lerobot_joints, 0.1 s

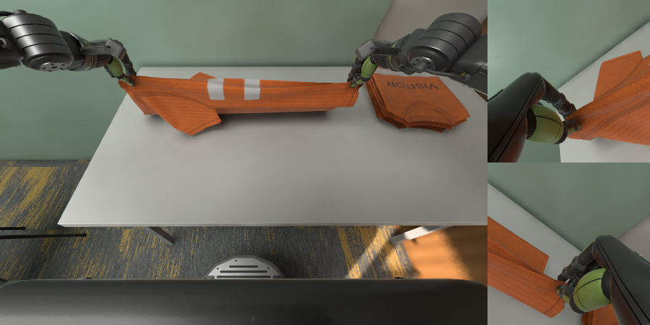R joints 102 65 -95 108 -124 57 -126, 573 -299 1010, 28 0 -96, 96 0 28, 0, tips 17 34 123, 21 50 125, 3 46 125, -12 47 121, -28 85 110. L joints -40 126 33 107 61 -35 70, 575 306 1011, 28 -1 -96, -96 1 -28, 0, tips 17 -37 125, 22 -52 126, 9 -52 126, -13 -48 122, -28 -49 110. Torso joints 361. Base. Head 0 56. Camera 94 0 1317, 56 0 -83, 0 -100 0
{"right_j1.pos": 101.8, "right_j2.pos": 65.0, "right_j3.pos": -95.2, "right_j4.pos": 108.0, "right_j5.pos": -124.3, "right_j6.pos": 57.1, "right_j7.pos": -125.8, "right_grip.pos": 0, "right_thumb_x.pos": 16.9, "right_thumb_y.pos": 33.5, "right_thumb_z.pos": 123.5, "right_index_x.pos": 21.2, "right_index_y.pos": 49.7, "right_index_z.pos": 125.5, "right_middle_x.pos": 3.1, "right_middle_y.pos": 46.3, "right_middle_z.pos": 125.2, "right_ring_x.pos": -12.4, "right_ring_y.pos": 47.3, "right_ring_z.pos": 121.2, "right_little_x.pos": -27.6, "right_little_y.pos": 85.2, "right_little_z.pos": 109.7, "left_j1.pos": -39.9, "left_j2.pos": 126.4, "left_j3.pos": 32.7, "left_j4.pos": 106.9, "left_j5.pos": 60.7, "left_j6.pos": -34.6, "left_j7.pos": 69.7, "left_grip.pos": 0, "left_thumb_x.pos": 17.2, "left_thumb_y.pos": -36.8, "left_thumb_z.pos": 125.3, "left_index_x.pos": 21.9, "left_index_y.pos": -51.7, "left_index_z.pos": 126.1, "left_middle_x.pos": 8.8, "left_middle_y.pos": -52.0, "left_middle_z.pos": 126.0, "left_ring_x.pos": -12.5, "left_ring_y.pos": -47.7, "left_ring_z.pos": 122.1, "left_little_x.pos": -28.1, "left_little_y.pos": -49.4, "left_little_z.pos": 109.6, "t1.pos": 360.7, "forward.pos": 0.0, "left.pos": 0.0, "turn_left.pos": 0.0, "pan.pos": -0.1, "tilt.pos": 55.9}

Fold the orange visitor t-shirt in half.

{"right_j1.pos": 100.2, "right_j2.pos": 67.9, "right_j3.pos": -95.4, "right_j4.pos": 112.8, "right_j5.pos": -128.2, "right_j6.pos": 56.7, "right_j7.pos": -122.5, "right_grip.pos": 0, "right_thumb_x.pos": 20.1, "right_thumb_y.pos": 70.4, "right_thumb_z.pos": 104.6, "right_index_x.pos": 18.2, "right_index_y.pos": 25.3, "right_index_z.pos": 112.5, "right_middle_x.pos": 5.4, "right_middle_y.pos": 35.3, "right_middle_z.pos": 119.0, "right_ring_x.pos": -12.4, "right_ring_y.pos": 48.1, "right_ring_z.pos": 121.1, "right_little_x.pos": -27.6, "right_little_y.pos": 85.2, "right_little_z.pos": 109.7, "left_j1.pos": -39.8, "left_j2.pos": 122.6, "left_j3.pos": 32.5, "left_j4.pos": 112.0, "left_j5.pos": 53.5, "left_j6.pos": -36.8, "left_j7.pos": 74.1, "left_grip.pos": 0, "left_thumb_x.pos": 21.5, "left_thumb_y.pos": -80.5, "left_thumb_z.pos": 100.4, "left_index_x.pos": 18.0, "left_index_y.pos": -25.6, "left_index_z.pos": 113.0, "left_middle_x.pos": 4.8, "left_middle_y.pos": -38.4, "left_middle_z.pos": 118.5, "left_ring_x.pos": -12.4, "left_ring_y.pos": -47.3, "left_ring_z.pos": 121.9, "left_little_x.pos": -28.0, "left_little_y.pos": -49.3, "left_little_z.pos": 109.6, "t1.pos": 360.7, "forward.pos": 0.0, "left.pos": -0.2, "turn_left.pos": 0.0, "pan.pos": -0.1, "tilt.pos": 55.9}
